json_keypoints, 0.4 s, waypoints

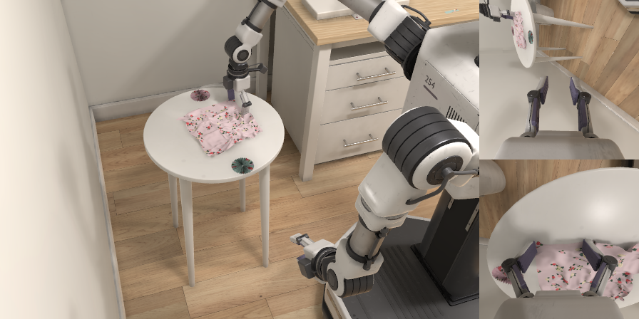R 423 -588 622, 0 0 -100, -25 97 0, 87. L 483 91 736, 7 -78 -62, -14 61 -78, 40. Camera 813 688 1662, -21 -69 -70, -96 29 0
{"right": {"points": [422.6, -588.3, 742.4, 436.2, -640.2, 622.4, 409.9, -536.1, 622.4]}, "left": {"points": [474.7, 184.4, 811.3, 479.1, 109.3, 713.1, 487.6, 72.7, 759.7]}}

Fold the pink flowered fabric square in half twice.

{"right": {"points": [422.6, -588.9, 742.2, 435.9, -640.6, 622.4, 410.0, -537.8, 622.1]}, "left": {"points": [475.1, 184.1, 811.2, 479.4, 109.0, 713.0, 488.0, 72.5, 759.6]}}
